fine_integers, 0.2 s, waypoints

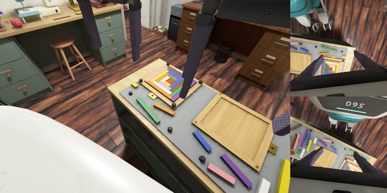R 305 -20 312, 0 0 -100, 0 100 0, 128. L 392 277 286, 0 0 -100, 0 100 0, 128. Base. Head 29 49. Camera 139 38 469, 57 32 -76, 49 -87 0
30455,-1985,31178,-4,-31404,4,12800,39188,27666,28573,2,-31400,15,12800,0,0,0,5076,8599

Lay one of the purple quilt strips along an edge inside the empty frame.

30399,-2053,31189,-1,-31412,-9,12800,39226,27525,28645,3,-31413,6,12800,-28,-4,-1032,5075,8596
